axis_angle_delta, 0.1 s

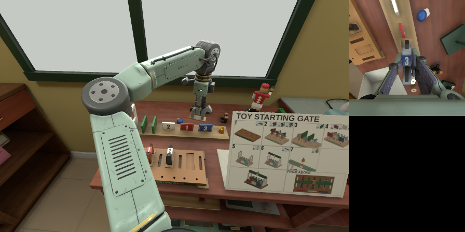R 769 -66 155, 1 0 -100, 96 -28 1, 19. Base. Camera 242 7 530, 78 6 -62, 8 -100 0

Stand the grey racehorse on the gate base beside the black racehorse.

position: -4.1 0.7 0.1; rotation: 0.00 0.03 -1.00 16.5; gripper: 0.0
base: 0.0 0.0 0.0
